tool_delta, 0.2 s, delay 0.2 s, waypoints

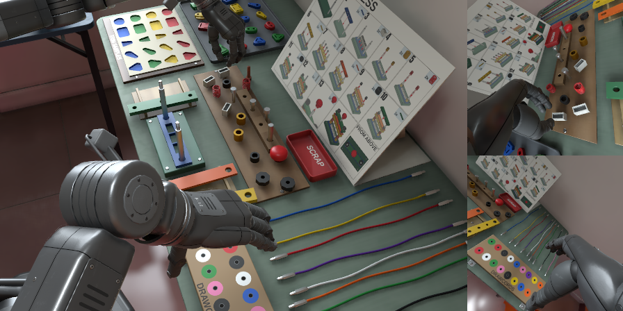R -29 538 323, 0 100 0, 86 0 51, 96, tips 15 -12 123, 21 106 124, 4 106 125, -13 107 122, -28 104 102. L -28 726 983, 0 100 0, -83 0 55, 17, tips 15 -31 125, 24 -62 125, 6 -63 125, -10 -40 66, -21 -39 60. Camera 784, -1 74 67, 100 1 0

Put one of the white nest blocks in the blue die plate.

R499500500500501501500 L503500501500500518499t500500500i500500500m500501500r500500500l500500499
